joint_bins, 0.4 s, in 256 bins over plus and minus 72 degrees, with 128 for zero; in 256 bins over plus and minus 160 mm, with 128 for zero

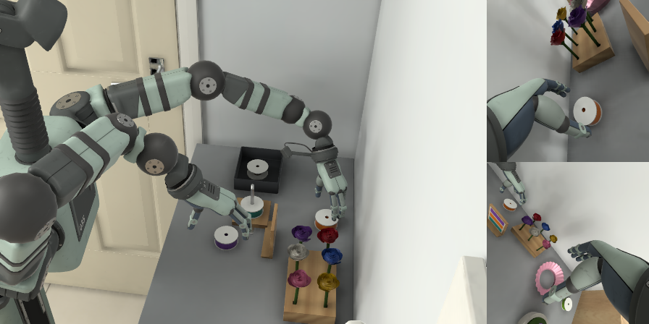R joints 161 27 65 124 66 -20 5, 411 -103 306, 0 0 -100, 100 0 0, 81, tips 13 -10 103, 18 89 104, 3 90 105, -11 90 102. L joints 107 19 11 49 -28 -45 -55, 652 210 67, 0 0 -100, -48 88 0, 74, tips 13 4 104, 20 -83 105, 5 -82 105, -8 -34 55. Torso joints 691. Base. Camera 483 -871 1112, -3 76 -65, 100 4 1

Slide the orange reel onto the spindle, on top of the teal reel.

128 128 128 128 128 128 128 255 128 128 128 128 128 128 128 128 128 128 128 128 117 127 131 120 128 129 126 223 128 127 128 128 130 128 128 130 128 128 128 128 128 128 128 128
